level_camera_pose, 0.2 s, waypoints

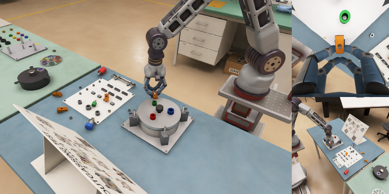R 51 579 738, 1 100 -1, -99 1 -13, 14, tips 18 -16 146, 18 15 145, -18 4 146, -18 -6 146. Base. Camera 665, 2 64 77, 100 -2 0
R513645435501600499401501487014t500500500i500500500m500500500r500500500 B500500500

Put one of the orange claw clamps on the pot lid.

Rt500499500i500500501m500501500r500499500
